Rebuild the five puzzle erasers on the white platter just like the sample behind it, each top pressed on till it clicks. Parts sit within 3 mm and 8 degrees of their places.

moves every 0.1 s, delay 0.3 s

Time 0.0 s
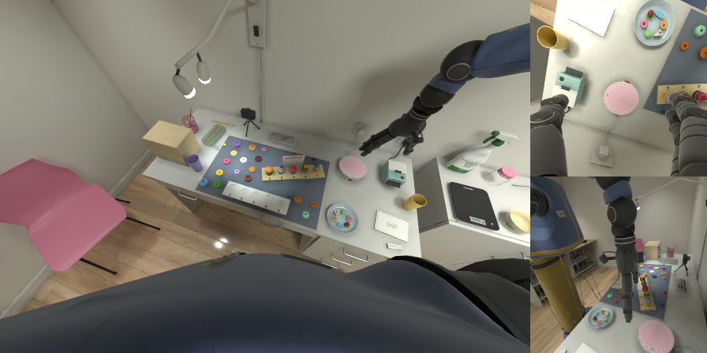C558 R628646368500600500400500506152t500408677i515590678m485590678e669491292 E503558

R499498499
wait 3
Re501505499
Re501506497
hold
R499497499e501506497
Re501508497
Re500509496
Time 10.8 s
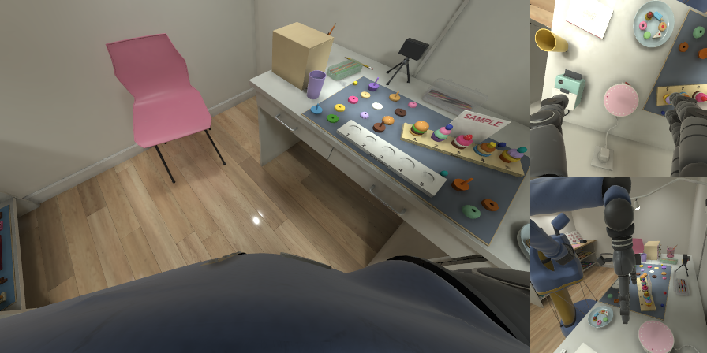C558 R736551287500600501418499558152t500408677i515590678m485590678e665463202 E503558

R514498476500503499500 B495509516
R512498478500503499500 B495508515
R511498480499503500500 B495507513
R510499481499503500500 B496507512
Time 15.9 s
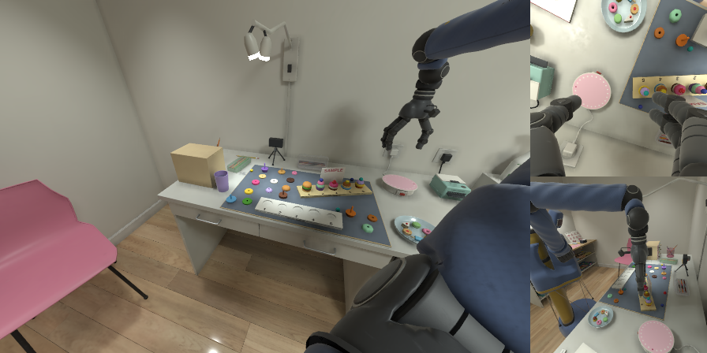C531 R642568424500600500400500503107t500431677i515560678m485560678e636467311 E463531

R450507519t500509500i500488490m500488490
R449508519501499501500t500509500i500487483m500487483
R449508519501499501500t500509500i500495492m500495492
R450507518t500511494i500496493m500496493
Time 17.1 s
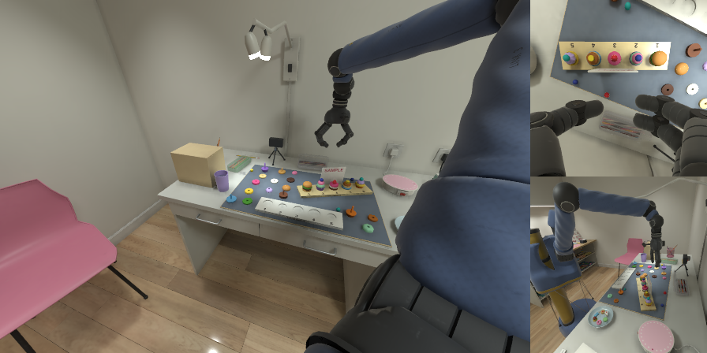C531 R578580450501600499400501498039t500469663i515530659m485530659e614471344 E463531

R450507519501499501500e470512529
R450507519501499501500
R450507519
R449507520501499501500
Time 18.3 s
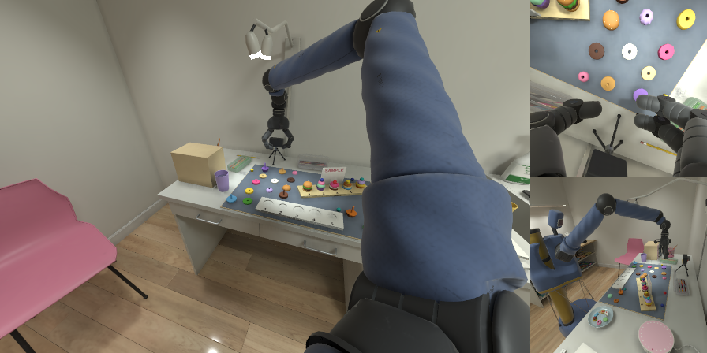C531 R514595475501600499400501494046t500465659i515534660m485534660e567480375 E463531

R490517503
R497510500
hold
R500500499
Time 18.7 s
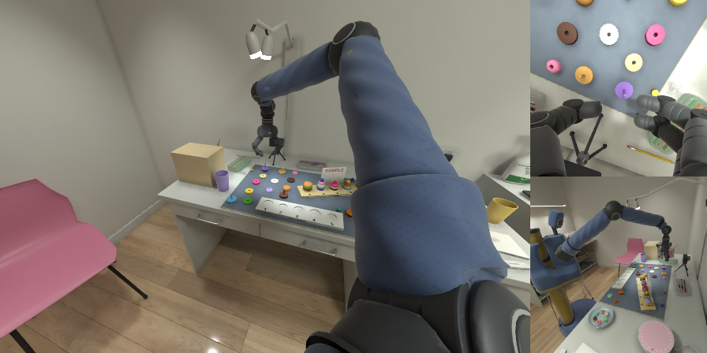C531 R502607480501600499400501493046t500465659i515534660m485534660e556490382 E463531

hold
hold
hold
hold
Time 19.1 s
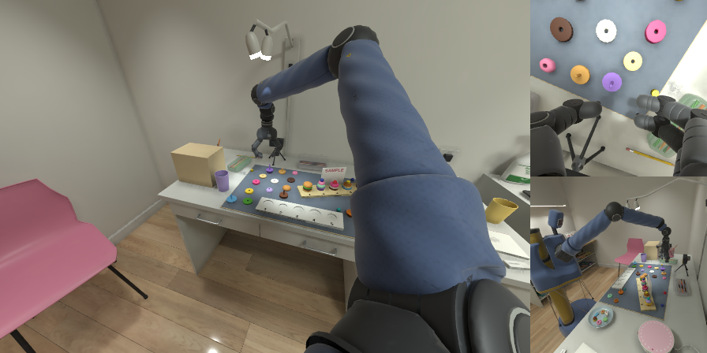C531 R502609480500600500400500493046t500465659i515534660m485534660e556491383 E463531

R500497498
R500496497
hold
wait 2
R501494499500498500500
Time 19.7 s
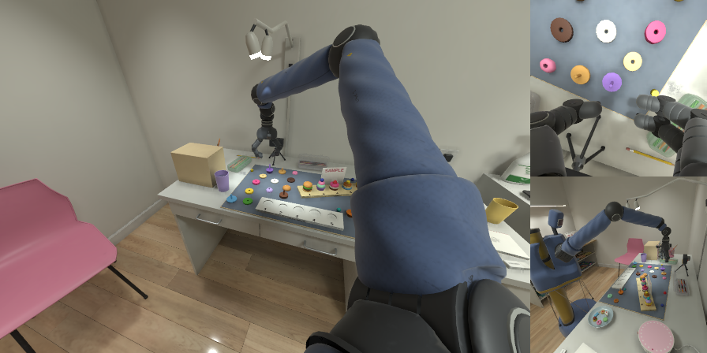C531 R502609480500600500400500493046t500465659i515534660m485534660e556491383 E463531

R502491498500496500500
R507491496500493500500
R513495495500489500500
R518501494501485500500
R519506493500482500500
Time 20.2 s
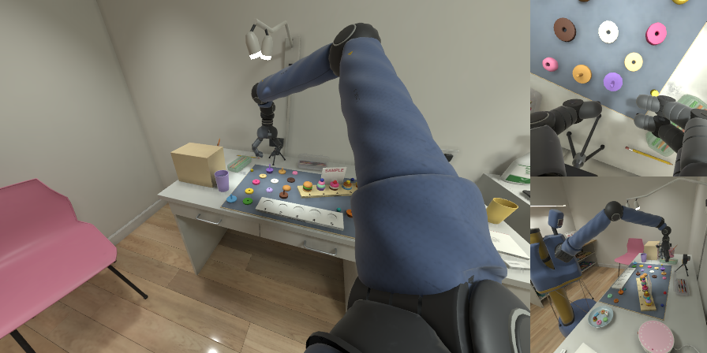C531 R502607480500600500400500490046t500465659i515534660m485534660e556490383 E463531

R518508494500481500500
R517509494500481500500
R518510494500481500500
R517510494500481500500
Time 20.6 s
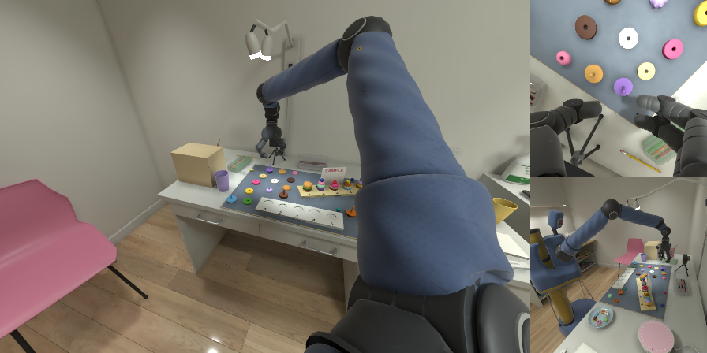C531 R509608478500600500405500470046t500465659i515534660m485534660e561488381 E463531

R517510494501481500500
R517511494501481500500
R516510495500484500500
R514510495500488500500
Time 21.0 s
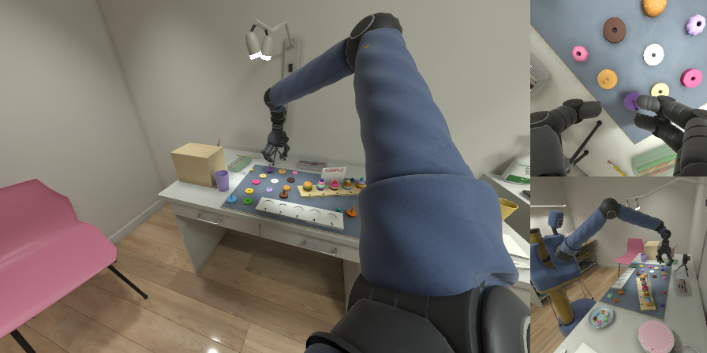C531 R516613476500600500417500444046t500465659i515534660m485534660e566486379 E463531

R510509496500493500500
R507507497500497500500
R503503498
hold
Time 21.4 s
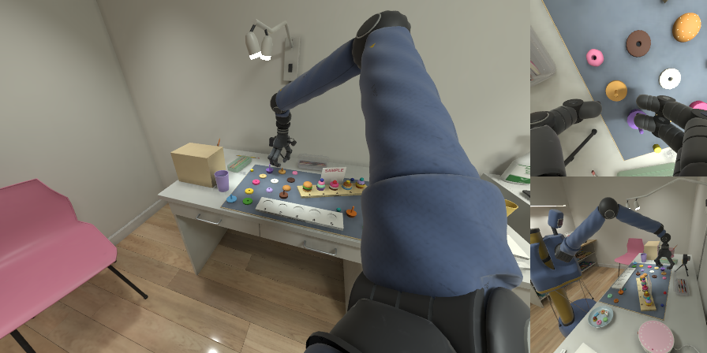C531 R523618474500600500432500426046t500465659i515534660m485534660e569486378 E463531

hold
hold
hold
hold
R499498498
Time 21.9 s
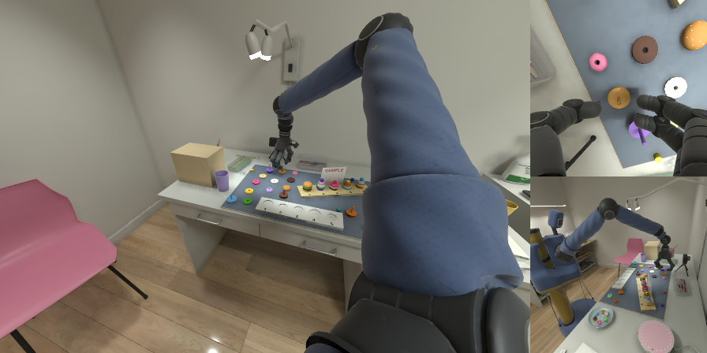C531 R525620474500600500434500425046t500465659i515534660m485534660e571487378 E463531

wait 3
R500503500
R500509501
R500515500
R500517499
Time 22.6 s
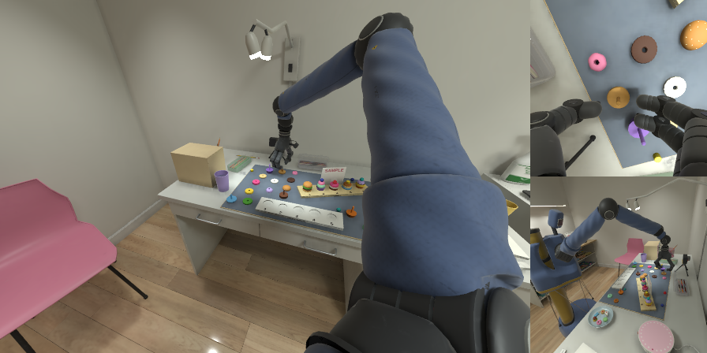C531 R525621474500600500434500425046t500465659i515534660m485534660e571487378 E463531

R500515499
R500511499
R500506499
R500504498
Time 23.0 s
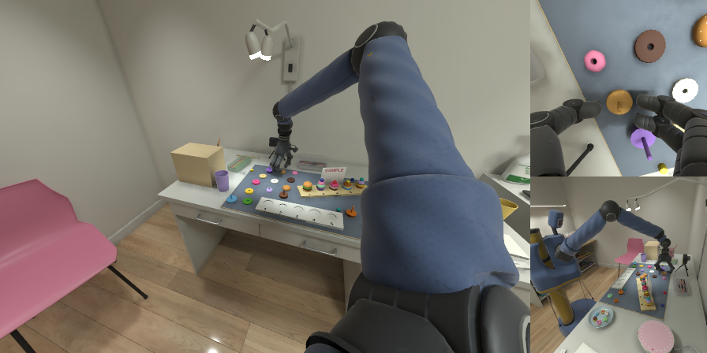C531 R525628474500600500434500425046t500465659i515534660m485534660e570490380 E463531

hold
hold
R500498499
Rt500504500i500495501m500495501
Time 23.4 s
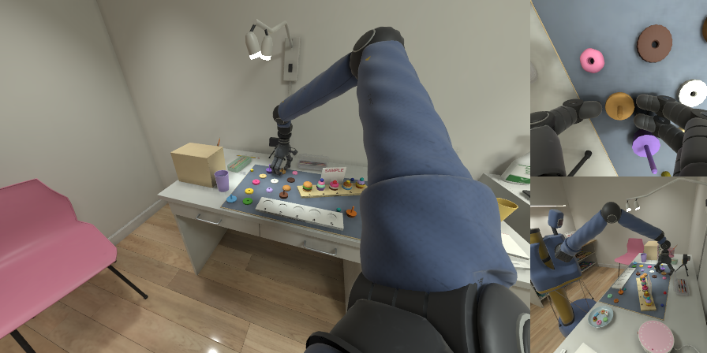C531 R525631474500600500434500425046t500465659i515534660m485534660e570492381 E463531

hold
Ri500495500m500495500
Rt500505500i500495500m500495500
Ri500495500m500495500
Rt500504500i500495500m500495500
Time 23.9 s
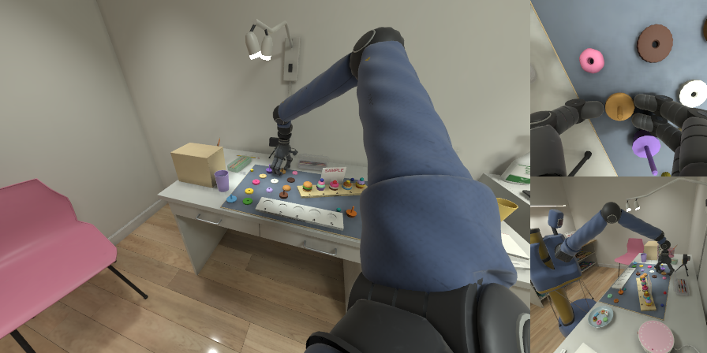C531 R525631474500600500434500425039t500468659i515530661m485530661e570492382 E463531

Rt500498500i500500499m500498500
Rt500500499i500498499m500499499
Rt500501498
Rt500503498i500497499m500498499
R500496499t500503499
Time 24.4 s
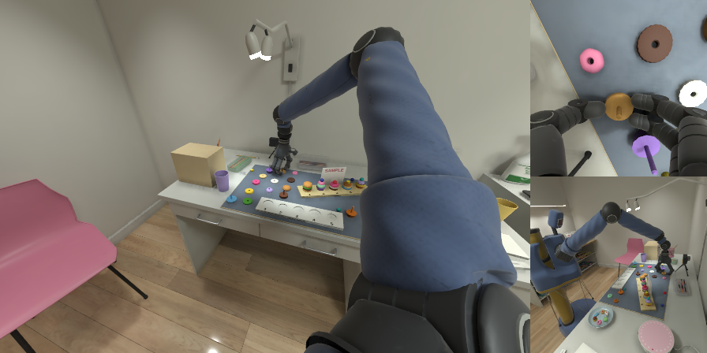C531 R525631474500600500434500425034t500470659i515527660m485526661e570492382 E463531

R500492499
R499486495500499500500
R497480488500497500500
R493478477501496500500
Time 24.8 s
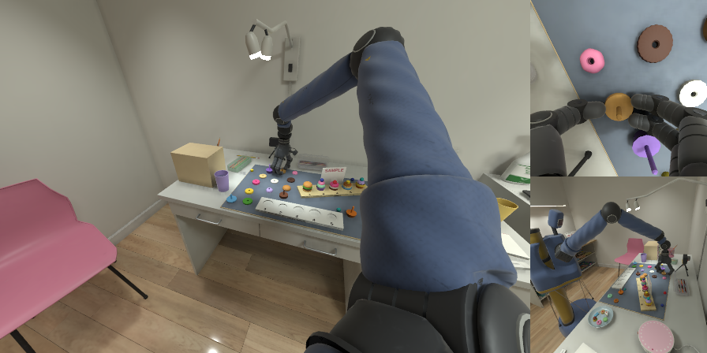C531 R525631474500600500434500425033t500470658i515526660m485525660e570492381 E463531

R489481464500495499500
R487487455500493499500
R485491450500492500500
R485494448499492500500
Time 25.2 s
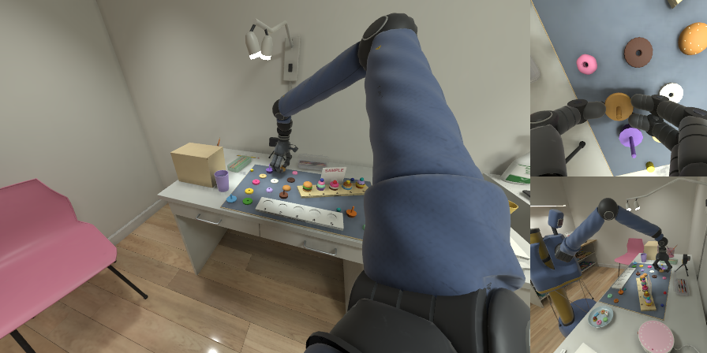C531 R523624468500600501438500422033t500470658i515526660m485525660e573487378 E463531

R485495448499491500500e520499492
R484496448499491500500e525506495
R485497448499491500500e520503495
R484496448499491500500
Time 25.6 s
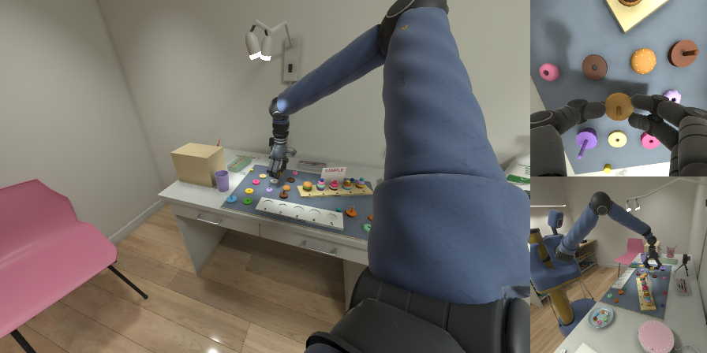C531 R517621447500600501447501415033t500470658i515526660m485525660e579479371 E463531

R484495448499491500500
R485496448499492500500
R486498450499493500500
R487500455499495500500
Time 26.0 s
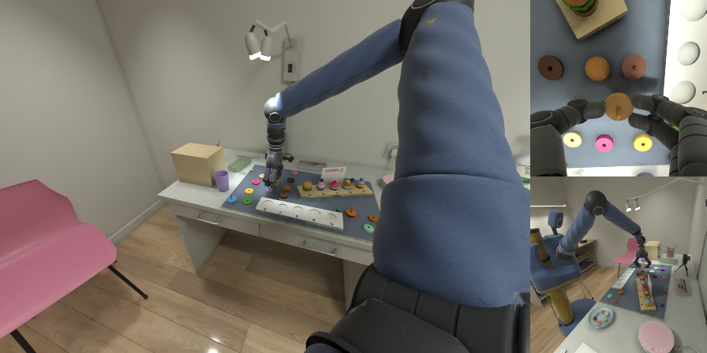C531 R510620426500600501459501409033t500471658i515526660m485525660e588479367 E463531

R489502463499496500500
R492504474
R495506484
R498504492
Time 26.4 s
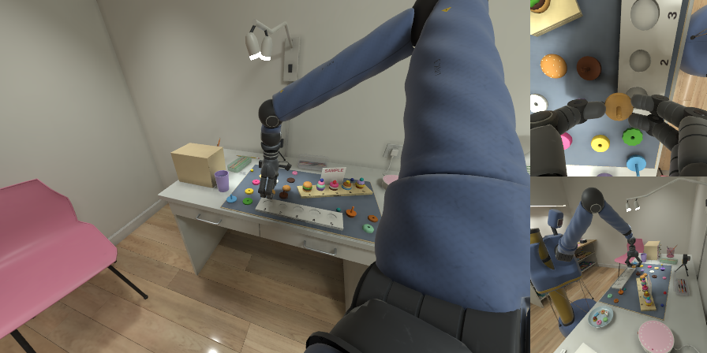C531 R504620406500600501467501405033t500471658i515526660m485525660e590475364 E463531

R499501496
hold
hold
hold
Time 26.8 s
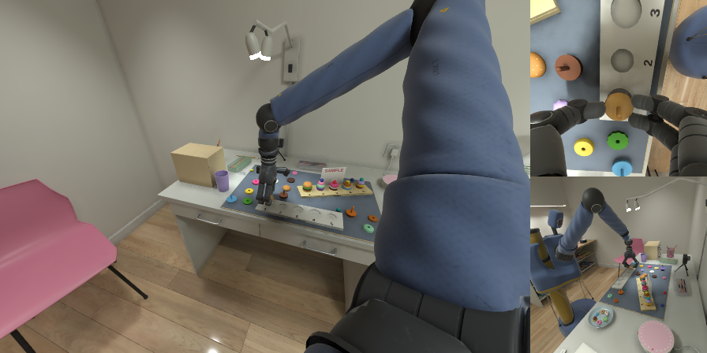C531 R503622400500600500468500405033t500471658i515526660m485525660e589475364 E463531

R499503499
R499507499
R499510499
R500510499
R500508499
R500505499
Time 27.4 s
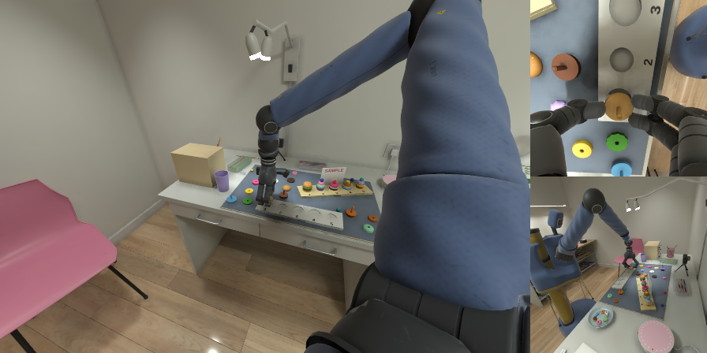C531 R503624400500600500468500405033t500471658i515526660m485525660e588476365 E463531

R500502498
R500500498
hold
hold
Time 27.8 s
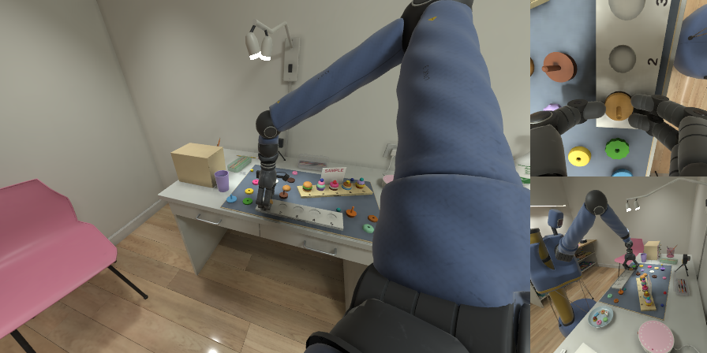C531 R502628400500600500468500405033t500471658i515526660m485525660e587478367 E463531

Rt500501500i500498500m500499500
Rt500500499i500499500m500499500
Rt500498500i500502500m500502500
Rt500497500i500503500m500503500
Rt500496500i500505500m500505500
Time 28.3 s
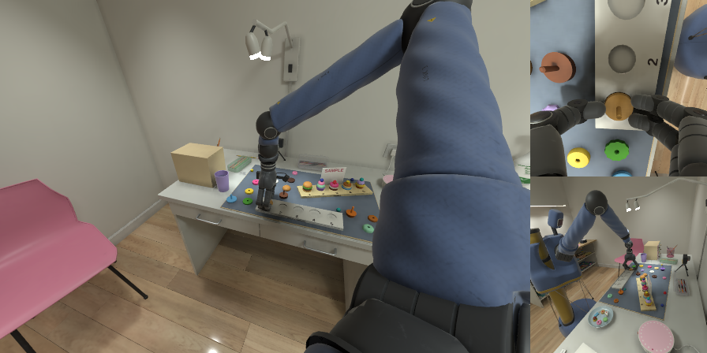C531 R503628400500600500468500405033t500470659i515526660m485525660e587478367 E463531

Ri500505500m500506500
Rt500498500i500505500
hold
R500496499
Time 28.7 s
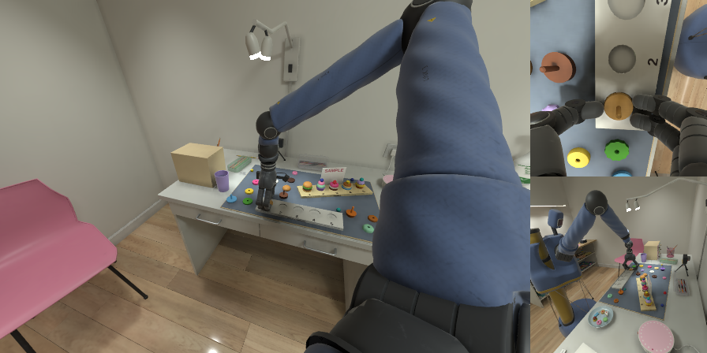C531 R503628400500600500468500405039t500467658i515529660m485529660e587478367 E463531

R500491499i500501500
R500483503500498500500t500499500i500501500m500502500
R500475509500495500500
R500473520500492500500
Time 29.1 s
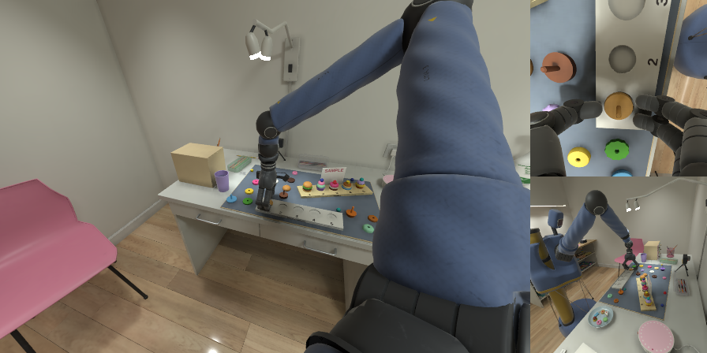C531 R503628400500600500468500405044t500466658i515533660m485532660e587478367 E463531

R501477534500490500500
R501483545500488500500e498510508
R502489548500487500500e496515513
R503494549501487500500e488510513
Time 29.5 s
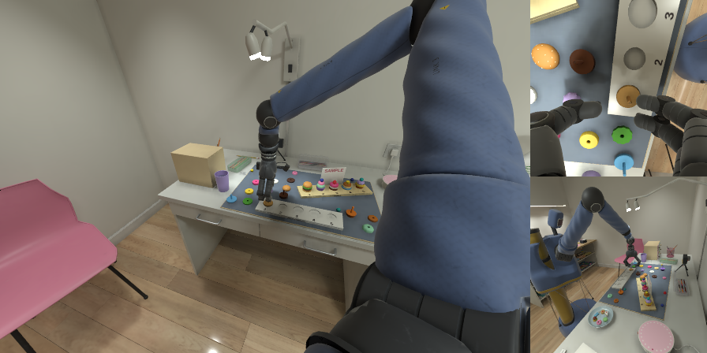C531 R503619407500600500477500403046t500465658i515534660m485534660e588474364 E463531

R503494549501487500500e481505512
R502495548501486499500e485515516
R502496549501486500500e484516517
R503497549501487500500e477510515
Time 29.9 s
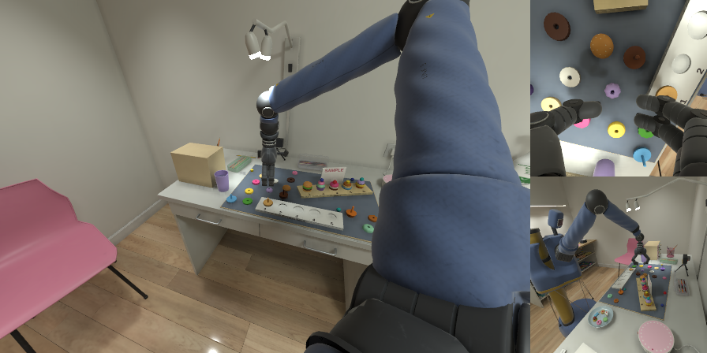C531 R503615427500600499495499400046t500465658i515534660m485534660e585477367 E463531

R502495550502487500500e477512516
R501496549502487500500e478519518
R502498549501488500500e474518518
R503500545501491500500
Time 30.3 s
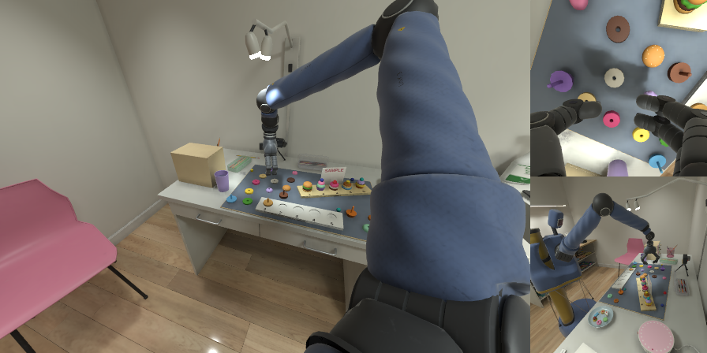C531 R505613449500600499516499401046t500465658i515534660m485534660e577481373 E463531

R501501537502494500500
R501504526502497500500
R501504515
R501504506
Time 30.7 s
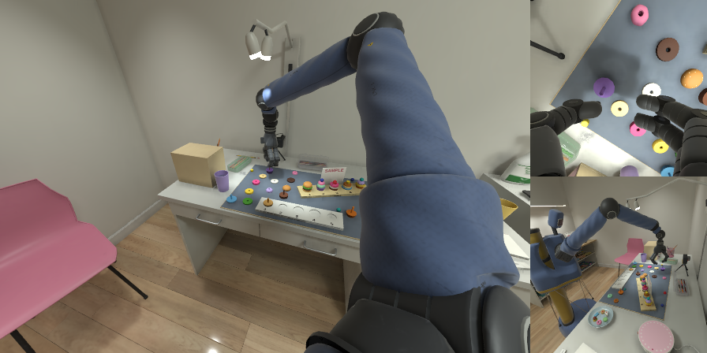C531 R506614469500600499531499405046t500465658i515534660m485534660e566486379 E463531

R500501501
hold
hold
hold
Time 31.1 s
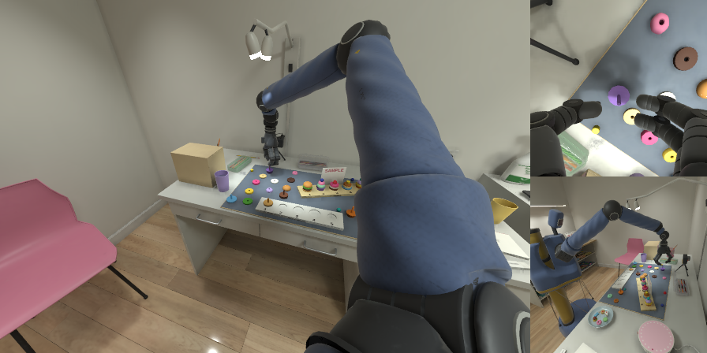C531 R506616475500600500533500405046t500465658i515534660m485534660e561489382 E463531

R500505499
R499513499
R499520499
R499523499
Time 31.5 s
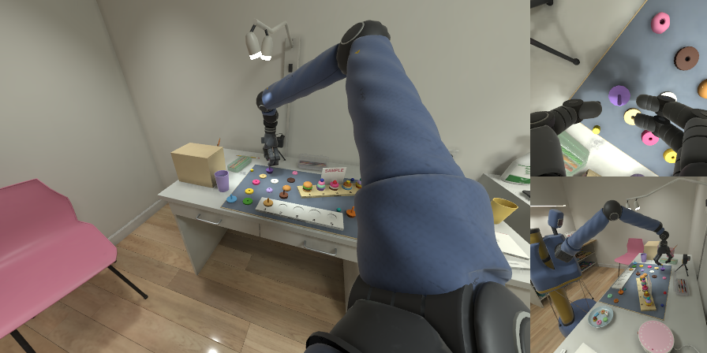C531 R506616475500600500533500405046t500465658i515534660m485534660e561489382 E463531

R500520499
R500515498
R500509498
R500505498
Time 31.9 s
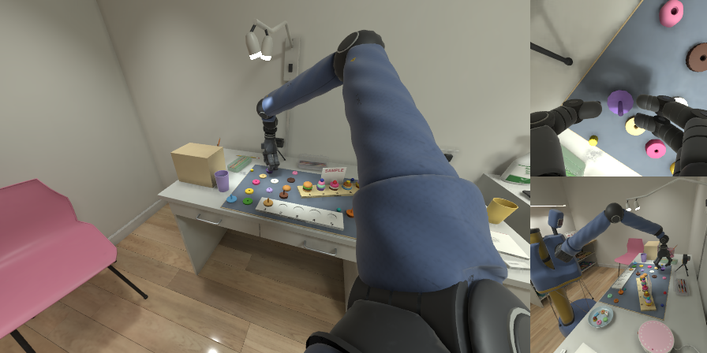C531 R506625475500600500533500405046t500465658i515534660m485534660e560493384 E463531

R500502499
hold
R500498499
Rt500503500i500496500m500496500
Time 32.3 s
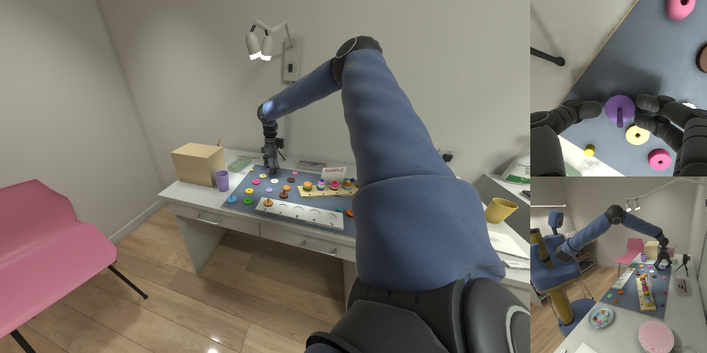C531 R506630475500600500533500405046t500465658i515534660m485534660e561496385 E463531

Ri500495500m500495500
Rt500503500i500495500m500495500
Rt500506500i500495500m500495500
Ri500495500m500495500
Rt500499500i500499500m500499500
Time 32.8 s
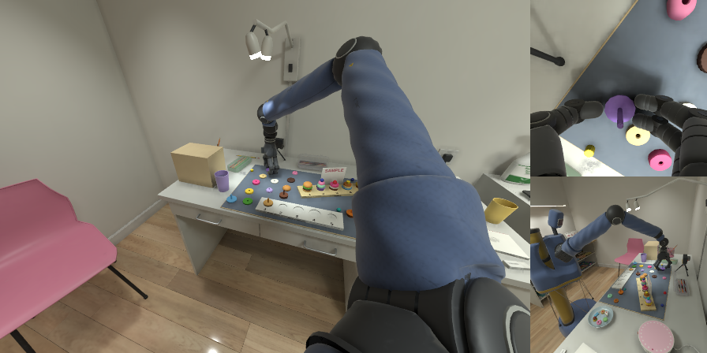C531 R506630475500600500533500405041t500467658i515530660m485530660e561496385 E463531

Rt500500499i500499499m500499499
Rt500501499i500498499m500498499
R500498499t500503499
R500494499
R500488497t500503499i500498499m500498499
R501481490500502500500
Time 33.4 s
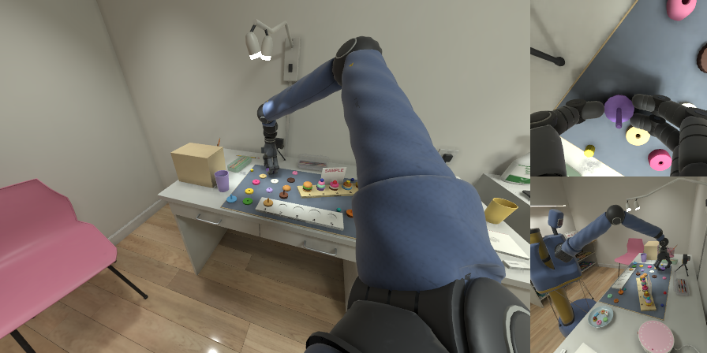C531 R506630475500600500533500405037t500469658i515528660m485528660e561496385 E463531

R502477481500505500500
R505479467500508500500
R507483455500510500500e534492488
R508487447500512500500e540496487
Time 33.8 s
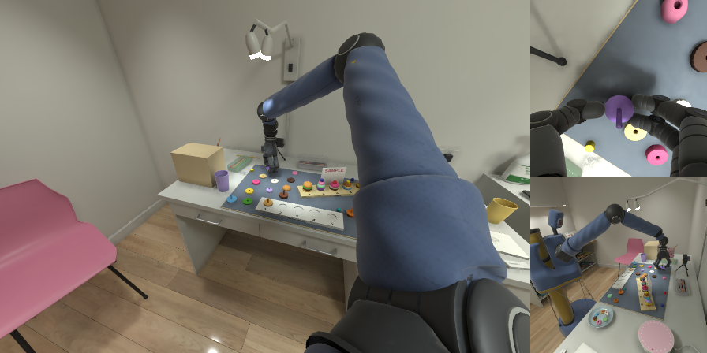C531 R506626474500600500532500405035t500470658i515527660m485527660e562494384 E463531

R509491444499514499500e540498487
R509493442499515499500
R508494442499515500500
R509494442499514500500
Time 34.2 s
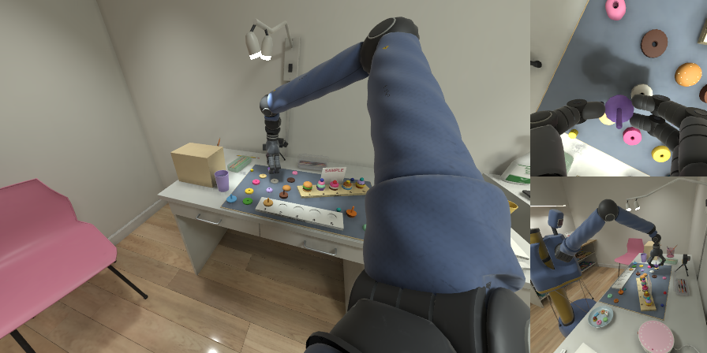C531 R509619457499600501518501402035t500470658i515527660m485527660e577488377 E463531

R509494442498514500500
R509494441498515500500
R509494442498514500500
R509497443499513499500e530511489
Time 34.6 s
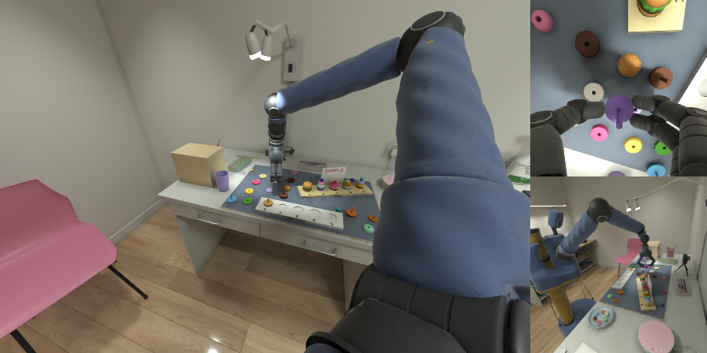C531 R512617434500600502496502400035t500470658i515527660m485527660e595488370 E463531

R508501446499511499500
R507506456498508500500
R505510467498505500500
R503512480
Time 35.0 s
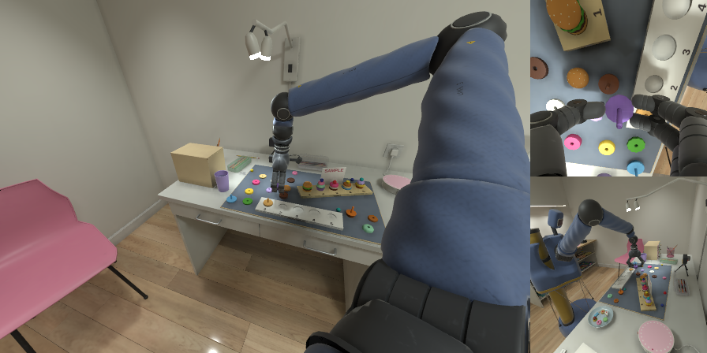C531 R516615410500600502476501403034t500470658i515527660m485527660e609491364 E463531

R501510490
R500505496
R500501498
Ri500498500m500498500
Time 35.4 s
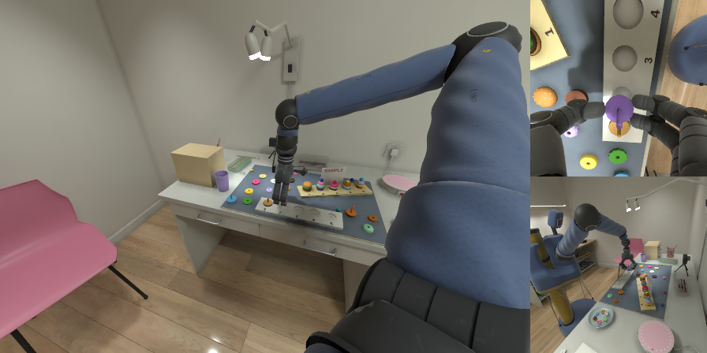C531 R518619396500600501468501405034t500470658i515527660m485527660e615494363 E463531

hold
R500499499
R499503499
R499507499i500498499
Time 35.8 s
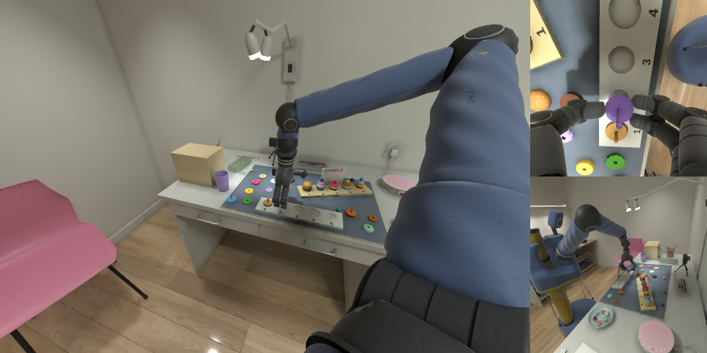C531 R519621395500600500468500405034t500470658i515527660m485527660e615495363 E463531

R500509499t500502499
R500509499
R500508499
R500506499
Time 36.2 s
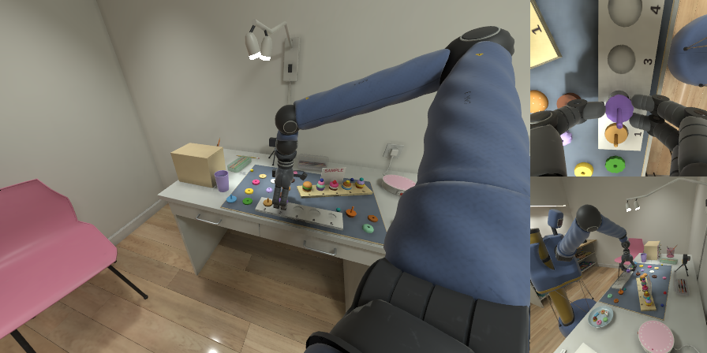C531 R519624395500600500468500405034t500470658i515527660m485527660e615496364 E463531

hold
hold
R499498499
hold
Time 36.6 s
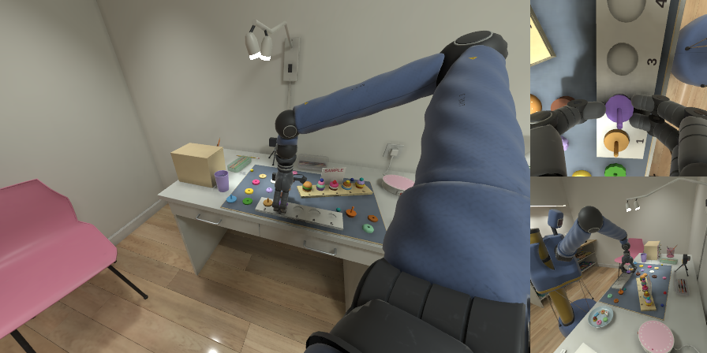C531 R519627395500600500468500405034t500471658i515526660m485527660e614497365 E463531

hold
hold
Rt500501500i500499500
Rt500500499i500499500m500499500
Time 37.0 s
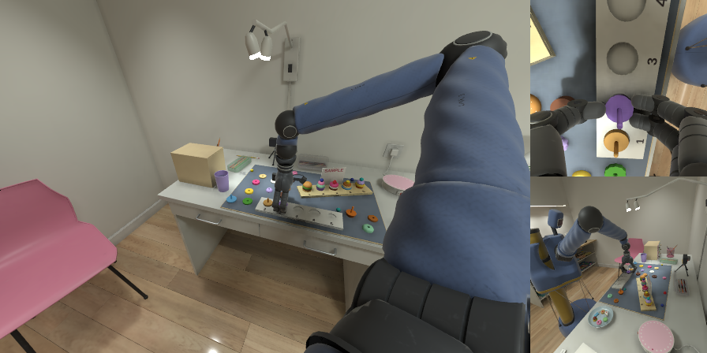C531 R518627395500600500468500405033t500471658i515526660m485527660e614497365 E463531

Rt500498500i500502500m500502500
Rt500497500i500503500m500503500
Rt500496500i500505500m500505500
hold
Ri500503500m500503500
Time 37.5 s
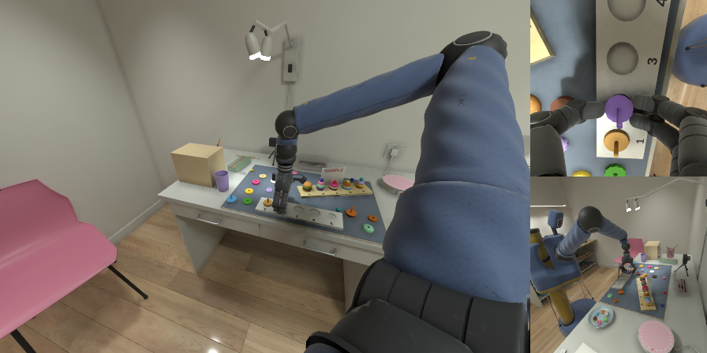C531 R518627395500600500468500405036t500469658i515527660m485527660e614497365 E463531

Rt500499501i500502500m500502500
R500496499
R500490498
R500481500500498500500t500498500i500502500m500502500
R501472503500494500500i500502500m500502500
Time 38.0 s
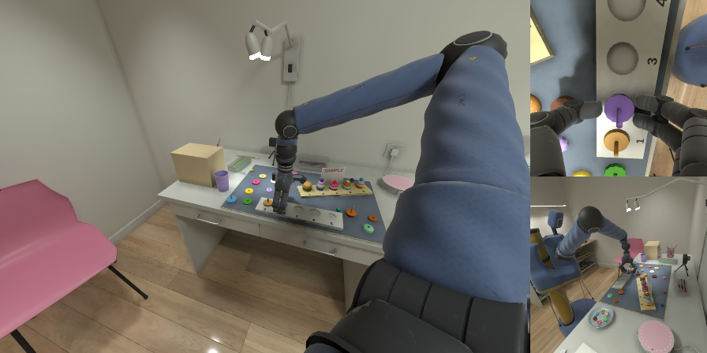C531 R518627395500600500468500405044t500466658i515532660m485532660e614497365 E463531

R504468513500489500500
R508470527500485500500
R511479539500483499500
R512491544500482499500e493498504
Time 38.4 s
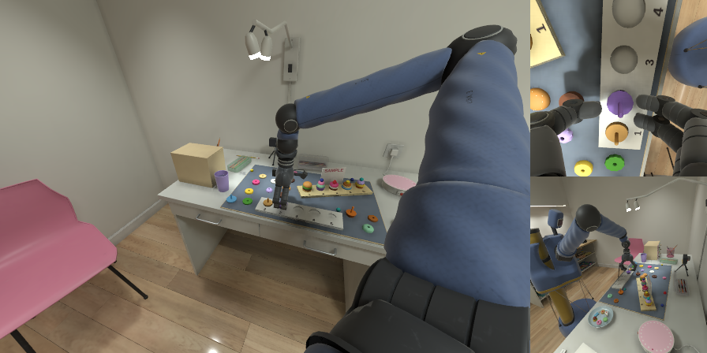C531 R519620396500600500472500404047t500464658i515534660m485534660e615494363 E463531

R511500545501482500500
R512505544501482500500
R512507544501482500500
R512508544501482500500
